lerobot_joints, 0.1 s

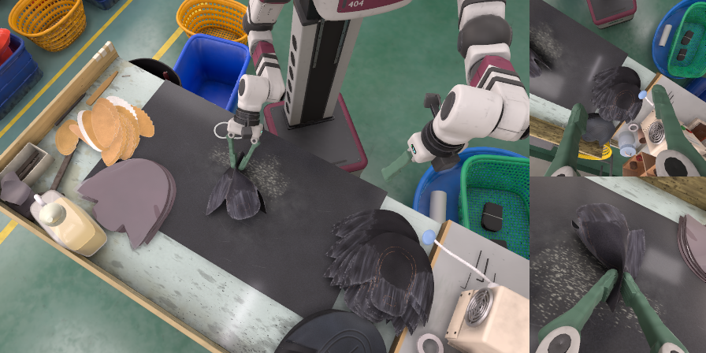R joints -29 7 125 -15 -55 -147, 309 -390 43, 63 -37 -68, -50 -86 0, 3. L joints 91 -5 31 -162 115 -149, 523 -63 307, 0 0 -100, 0 100 0, 100. Torso joints 736. Camera 737 -430 993, -36 10 -93, 25 97 0
{"right_j1.pos": -29.3, "right_j2.pos": 7.4, "right_j3.pos": 125.1, "right_j4.pos": -14.6, "right_j5.pos": -55.1, "right_j6.pos": -147.3, "right_grip.pos": 3, "left_j1.pos": 91.2, "left_j2.pos": -4.9, "left_j3.pos": 31.5, "left_j4.pos": -161.9, "left_j5.pos": 114.8, "left_j6.pos": -149.1, "left_grip.pos": 100, "t1.pos": 735.7}

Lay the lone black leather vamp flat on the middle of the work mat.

{"right_j1.pos": -29.3, "right_j2.pos": 7.3, "right_j3.pos": 124.9, "right_j4.pos": -14.7, "right_j5.pos": -54.9, "right_j6.pos": -147.3, "right_grip.pos": 43, "left_j1.pos": 91.2, "left_j2.pos": -4.9, "left_j3.pos": 31.4, "left_j4.pos": -161.9, "left_j5.pos": 114.7, "left_j6.pos": -149.1, "left_grip.pos": 100, "t1.pos": 735.7}
